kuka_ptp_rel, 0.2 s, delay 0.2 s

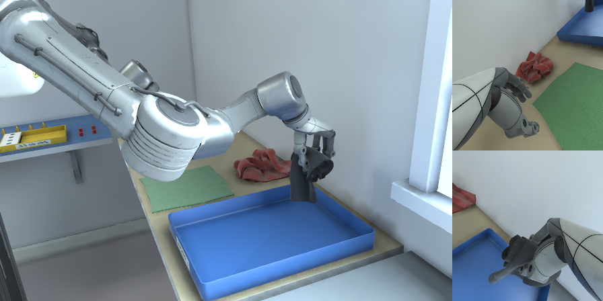R joints 35 46 -49 95 32 -57 44, 701 -260 168, 0 0 -100, 98 18 0, 11, tips 16 32 134, 26 57 136, 7 61 135, -11 55 132. L joints 34 64 -81 129 3 -60 83, 482 212 153, 2 0 -100, -97 24 -2, 50, tips 13 -17 134, 25 -84 135, 6 -84 136, -11 -84 131. Torso joints 924. Base. Camera 198 -1016 571, 32 87 -37, 93 -37 -6

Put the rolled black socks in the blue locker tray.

R: PTP_REL {A1 -0.55, A2 -1.04, A3 0.23, A4 -1.97, A5 -2.01, A6 2.82, A7 -0.12}
R: GRIP(0.4)
L: PTP_REL {A1 -0.28, A2 -0.41, A3 -0.02, A4 -0.59, A5 -0.34, A6 0.22, A7 0.01}
L: GRIP(50.0)
